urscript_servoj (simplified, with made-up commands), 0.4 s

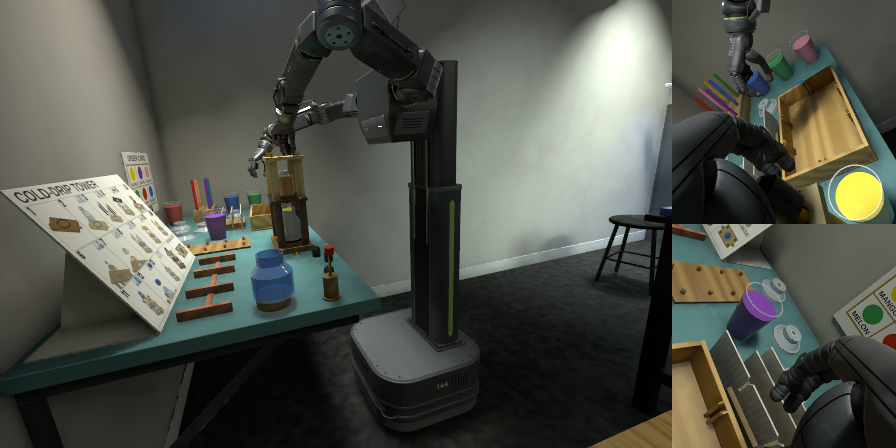R joints 107 79 -123 102 98 -37 -13, 504 -375 953, 0 0 -100, 87 49 0, 33, tips 13 17 104, 20 62 105, 6 62 105, -8 34 55, -18 33 50. L joints 112 28 -114 115 102 -31 7, 415 -46 1038, -5 -6 -100, -25 97 -5, 55, tips 12 -1 103, 20 -68 105, 5 -69 105, -8 -34 53, -19 -33 48. Torso joints 743. Base. Camera 569 1002 1032, -27 -94 -24, -95 29 -7
right: servoj([1.8698, 1.3847, -2.1430, 1.7725, 1.7104, -0.6460, -0.2265])
right: rq_move(151)
right: set_thumb([0.013, 0.017, 0.104])
right: set_index([0.020, 0.062, 0.105])
right: set_middle([0.006, 0.062, 0.105])
right: set_ring([-0.008, 0.034, 0.055])
right: set_little([-0.018, 0.033, 0.050])
left: servoj([1.9556, 0.4971, -1.9815, 2.0127, 1.7719, -0.5374, 0.1257])
left: rq_move(80)
left: set_thumb([0.012, -0.001, 0.103])
left: set_index([0.020, -0.068, 0.105])
left: set_middle([0.005, -0.069, 0.105])
left: set_ring([-0.008, -0.034, 0.053])
left: set_little([-0.019, -0.033, 0.048])
set_torso([0.743])
set_base([0.000, 0.000, 0.0000])

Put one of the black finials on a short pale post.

right: servoj([1.8716, 1.3874, -2.1421, 1.7739, 1.7109, -0.6483, -0.2277])
right: set_thumb([0.013, 0.016, 0.105])
right: set_little([-0.018, 0.033, 0.049])
left: servoj([2.0094, 0.4565, -2.0191, 2.0069, 1.7406, -0.5513, 0.1649])
left: rq_move(77)
left: set_thumb([0.012, -0.003, 0.103])
left: set_index([0.020, -0.068, 0.106])
left: set_middle([0.005, -0.068, 0.105])
left: set_ring([-0.008, -0.034, 0.055])
left: set_little([-0.018, -0.033, 0.050])
set_base([0.000, 0.000, 0.0003])
